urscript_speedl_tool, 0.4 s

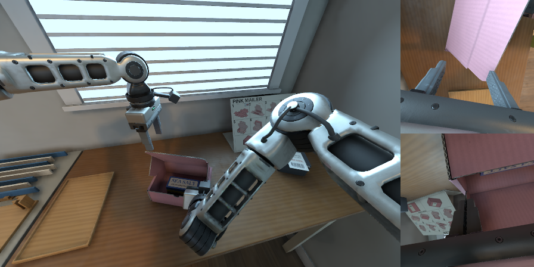R 24 430 277, 13 52 84, -99 1 15, 2. L -149 268 338, 3 100 2, -10 2 -99, 70. Base. Camera 546, 0 59 80, 100 0 0

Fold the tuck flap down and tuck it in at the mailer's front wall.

speedl(in_tool([0.000, 0.000, 0.000, 0.00, 0.00, 0.00]), a=5) # right
rq_move(254) # right
speedl(in_tool([0.109, 0.040, 0.103, -0.05, -0.04, 0.11]), a=5) # left
rq_move(79) # left
set_base([0.000, 0.000, 0.000])
